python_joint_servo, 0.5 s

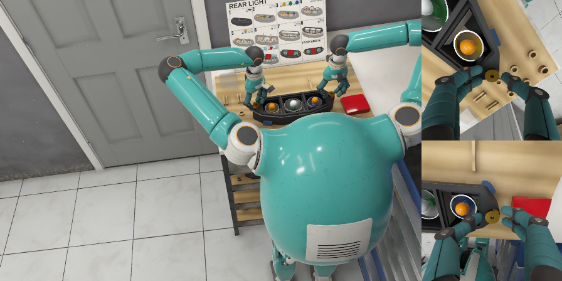R joints 110 63 -90 119 101 -75 159, 394 -132 971, 0 1 -100, 14 -99 -1, 33, tips 0 -26 145, 12 24 147, -12 25 146. L joints 113 67 -95 121 -77 74 -153, 390 162 972, -2 1 -100, -69 72 2, 33, tips 0 26 146, 12 -24 146, -12 -24 146. Torso joints 467. Base. Camera -637 251 2099, 61 7 -79, -5 -99 -12
right.servo_j([1.920, 1.096, -1.576, 2.083, 1.771, -1.310, 2.771])
right.gripper.move(0.033)
right.move_thumb(0.000, -0.026, 0.145)
right.move_index(0.012, 0.024, 0.147)
right.move_middle(-0.012, 0.025, 0.146)
left.servo_j([1.967, 1.172, -1.655, 2.108, -1.338, 1.291, -2.667])
left.gripper.move(0.033)
left.move_thumb(0.000, 0.026, 0.146)
left.move_index(0.012, -0.024, 0.146)
left.move_middle(-0.012, -0.024, 0.146)
torso.move(0.467)
base.move(0.000, 0.000, 0.000)

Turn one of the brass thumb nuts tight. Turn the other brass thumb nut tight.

right.servo_j([1.893, 1.095, -1.526, 2.073, 1.777, -1.350, 2.179])
right.move_thumb(0.000, -0.025, 0.146)
right.move_middle(-0.012, 0.025, 0.147)
left.servo_j([2.010, 1.174, -1.694, 2.102, -1.310, 1.275, -2.097])
